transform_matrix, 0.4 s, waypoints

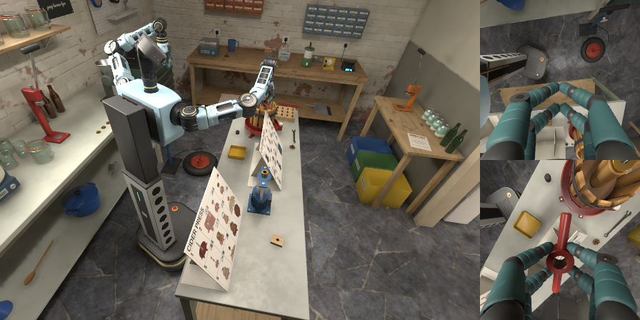R 579 -330 339, 0 0 -100, 91 -40 0, 15, tips 19 -16 130, 19 16 130, -19 16 130, -19 -15 130. L 366 264 456, 0 0 -100, 94 34 -1, 0, tips 19 5 130, 19 -8 130, -19 -7 130, -19 7 131. Base. Camera -582 -958 1022, 63 42 -66, 59 -80 6
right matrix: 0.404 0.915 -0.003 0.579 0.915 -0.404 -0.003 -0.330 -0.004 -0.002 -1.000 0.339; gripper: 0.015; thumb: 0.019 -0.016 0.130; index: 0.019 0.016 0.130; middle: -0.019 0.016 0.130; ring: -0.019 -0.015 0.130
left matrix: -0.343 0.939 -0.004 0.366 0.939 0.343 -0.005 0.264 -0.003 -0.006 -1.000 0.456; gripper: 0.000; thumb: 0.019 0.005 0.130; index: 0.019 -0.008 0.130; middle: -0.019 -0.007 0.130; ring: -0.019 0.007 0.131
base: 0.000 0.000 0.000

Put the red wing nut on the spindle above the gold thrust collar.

right matrix: 0.406 0.914 0.002 0.573 0.914 -0.406 0.003 -0.335 0.003 0.001 -1.000 0.341; gripper: 0.000; thumb: 0.018 0.002 0.122; index: 0.020 -0.011 0.115; middle: -0.018 -0.011 0.115; ring: -0.018 0.010 0.116
left matrix: -0.343 0.939 -0.004 0.359 0.939 0.343 -0.004 0.258 -0.002 -0.005 -1.000 0.459; thumb: 0.019 0.003 0.130; index: 0.019 -0.004 0.129; middle: -0.019 -0.004 0.129; ring: -0.019 0.003 0.129
base: 0.018 0.013 -0.004
